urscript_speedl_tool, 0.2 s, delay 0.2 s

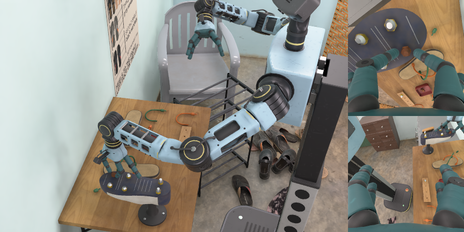R 127 923 1420, -1 51 -86, -97 19 13, 112, tips 19 -66 131, 19 66 131, -19 66 131, -19 -66 131. L -204 1156 1011, 0 100 0, -78 0 63, 23, tips 19 20 131, 19 -20 131, -19 -94 113, -19 95 113. Base. Camera 1341, 0 66 75, 100 0 0

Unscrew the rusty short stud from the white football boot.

speedl(in_tool([0.000, 0.000, 0.000, 0.00, 0.00, 0.00]), a=5) # right
rq_move(0) # right
set_thumb([0.000, 0.000, 0.000]) # right
set_index([0.000, 0.000, 0.000]) # right
set_middle([0.000, 0.000, 0.000]) # right
set_ring([0.000, 0.000, 0.000]) # right
speedl(in_tool([0.008, -0.039, -0.001, 0.00, 0.00, 2.17]), a=5) # left
rq_move(202) # left
set_thumb([0.000, 0.000, 0.000]) # left
set_index([0.000, 0.000, 0.000]) # left
set_middle([0.000, 0.000, 0.000]) # left
set_ring([0.000, 0.000, 0.000]) # left
set_base([0.000, 0.000, 0.00])
